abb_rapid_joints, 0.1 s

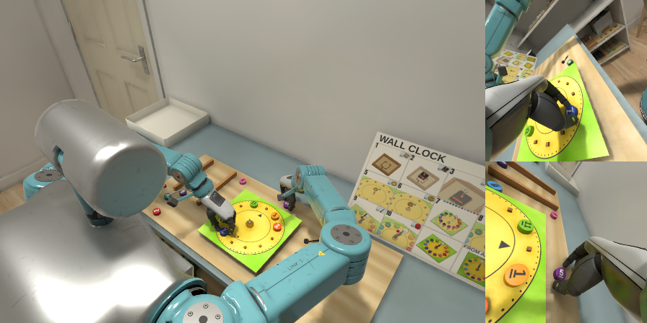R joints 93 20 -95 68 92 -43 -10, 632 -41 32, 0 0 -100, 58 82 0, 21, tips 15 22 124, 15 72 126, 6 43 74. L joints 82 40 -84 124 68 -56 10, 403 35 55, 1 0 -100, -26 96 0, 10, tips 15 -30 124, 16 -65 125, 6 -45 64. Torso joints 226. Base. Camera -8 -421 801, 58 52 -62, 64 -77 -4
T_ROB_R: MoveAbsJ [93.3,20.5,-95.3,67.8,91.9,-43.1,-9.7], vmax, fine, tool0;
T_ROB_R: g_MoveTo 20.7;
T_ROB_R: Set_thumb [15.0,21.9,124.2];
T_ROB_R: Set_index [15.1,71.9,125.7];
T_ROB_R: Set_middle [6.1,43.3,74.1];
T_ROB_L: MoveAbsJ [82.4,40.1,-84.3,124.2,67.9,-56.0,10.1], vmax, fine, tool0;
T_ROB_L: g_MoveTo 10.1;
T_ROB_L: Set_thumb [15.5,-29.6,124.5];
T_ROB_L: Set_index [15.6,-64.8,125.3];
T_ROB_L: Set_middle [6.4,-44.6,63.6];
Set_torso [226.4];
Set_base [0.0,0.0,0.0];

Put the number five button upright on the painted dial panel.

T_ROB_R: MoveAbsJ [92.8,20.2,-95.2,67.1,91.8,-42.8,-10.2], vmax, fine, tool0;
T_ROB_R: g_MoveTo 20.8;
T_ROB_R: Set_thumb [15.2,22.1,124.3];
T_ROB_R: Set_index [14.9,71.5,124.9];
T_ROB_R: Set_middle [6.0,43.3,74.2];
T_ROB_L: MoveAbsJ [82.4,40.1,-84.3,124.1,67.9,-56.0,10.0], vmax, fine, tool0;
T_ROB_L: g_MoveTo 0.0;
T_ROB_L: Set_thumb [16.4,-43.3,120.6];
T_ROB_L: Set_index [17.4,-51.1,121.4];
T_ROB_L: Set_middle [6.4,-44.6,63.5];
